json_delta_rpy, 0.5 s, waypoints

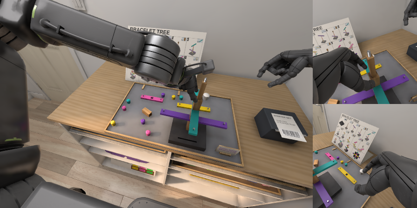R 507 -214 268, -19 47 -86, 93 37 0, 20, tips 13 16 105, 13 62 105, 5 36 62, -9 34 56, -18 33 50. L 433 -23 229, 1 -48 -88, -100 -1 -1, 19, tips 13 -17 105, 13 -62 105, 6 -37 62, -8 -33 55, -18 -33 50. Base. Camera 130 18 494, 65 17 -74, 26 -97 0

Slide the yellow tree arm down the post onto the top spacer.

{"right": {"position": {"x": 62.9, "y": 140.0, "z": -157.9}, "rotation": {"roll": 4.4, "pitch": 1.6, "yaw": -17.3}, "thumb": {"thumb_x": -0.1, "thumb_y": 0.1, "thumb_z": 0.0}, "index": {"index_x": -0.1, "index_y": -0.1, "index_z": 0.0}, "middle": {"middle_x": 0.0, "middle_y": 0.0, "middle_z": -0.5}, "ring": {"ring_x": -0.1, "ring_y": 0.7, "ring_z": -0.9}, "little": {"little_x": 0.2, "little_y": 0.0, "little_z": 0.0}}, "left": {"position": {"x": 0.1, "y": 130.2, "z": 58.7}, "rotation": {"roll": -1.1, "pitch": 1.8, "yaw": -36.3}, "grip": 0.25, "thumb": {"thumb_x": 0.1, "thumb_y": 0.1, "thumb_z": 0.0}, "index": {"index_x": 0.0, "index_y": 0.4, "index_z": 0.0}, "middle": {"middle_x": 0.0, "middle_y": 0.0, "middle_z": 0.1}, "little": {"little_x": 0.2, "little_y": 0.0, "little_z": 0.1}}, "base": {"forward": -0.1, "left": -0.2, "turn_left": 0.0}}
